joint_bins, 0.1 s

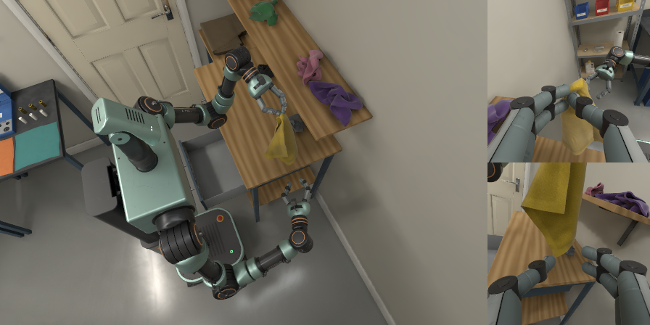R joints 4 20 105 92 -68 2, 514 -115 1086, 36 91 -18, 89 -28 37, 34, tips 0 -26 145, 12 25 146, -12 25 146. L joints 43 10 119 71 -103 57, 518 80 1330, 34 -83 -44, -93 -24 -26, 0, tips 0 6 145, 12 -6 146, -12 -7 146. Torso joints 807. Base. Camera 232 -454 2148, 10 43 -90, 93 -36 -6

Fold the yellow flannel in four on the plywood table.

128 129 127 129 128 127 68 128 128 128 128 128 128 128 128 128 128 126 127 126 127 127 0 128 128 128 128 128 128 128 128 128 128 123 147 128
